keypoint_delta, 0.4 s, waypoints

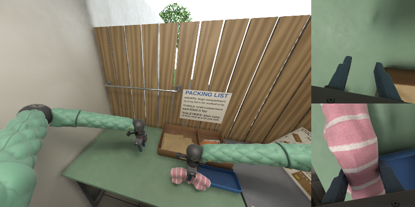R 211 706 381, -1 100 0, 25 0 97, 49. L -102 659 547, 7 100 -2, 34 0 94, 40. Base. Camera 821, 0 46 89, 100 0 0

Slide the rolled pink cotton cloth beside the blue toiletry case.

R559498512500499505498499497 L500500500 B500500500
